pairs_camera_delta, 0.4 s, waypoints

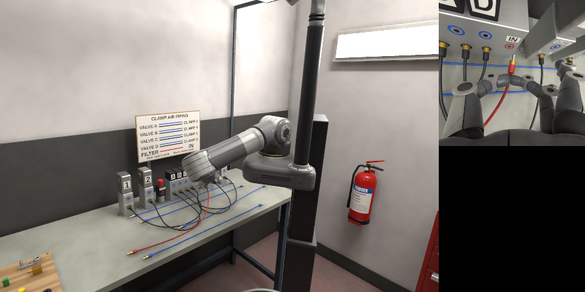R -85 235 1540, -23 56 80, 78 -39 50, 0, tips 0 -14 159, 30 95 177, 0 4 161, -30 95 176. Base. Camera 720, 2 -96 -27

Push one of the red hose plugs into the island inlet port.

position x=+0 y=-1 z=+1 thumb thumb_x=+0 thumb_y=+23 thumb_z=-17 middle middle_x=+0 middle_y=-32 middle_z=-29 ring ring_x=+0 ring_y=+0 ring_z=+0 | base forward=+0 left=+0 turn_left=+0.0
